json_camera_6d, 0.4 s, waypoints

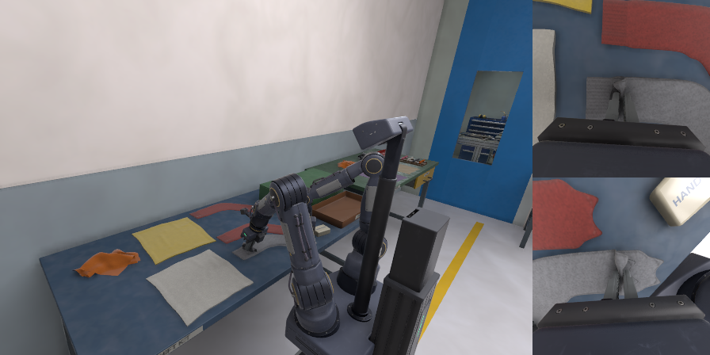R 164 294 1315, -6 94 33, 99 10 -11, 8. L -76 305 1235, -30 79 54, 71 -20 68, 7. Base. Camera 1523, 6 -94 -33
{"right": {"position": [0.164, 0.294, 1.315], "rotation": [0.138, -0.320, 0.937, 0.989, 0.099, -0.112], "gripper": 0.008}, "left": {"position": [-0.076, 0.305, 1.235], "rotation": [-0.643, -0.580, 0.500, 0.706, -0.198, 0.680], "gripper": 0.007}, "base": [0.000, 0.000, 0.000]}

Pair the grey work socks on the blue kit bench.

{"right": {"position": [0.174, 0.295, 1.314], "rotation": [0.136, -0.326, 0.936, 0.989, 0.104, -0.108], "gripper": 0.039}, "left": {"position": [-0.084, 0.307, 1.228], "rotation": [-0.644, -0.577, 0.503, 0.706, -0.194, 0.681], "gripper": 0.037}, "base": [0.000, 0.000, 0.000]}
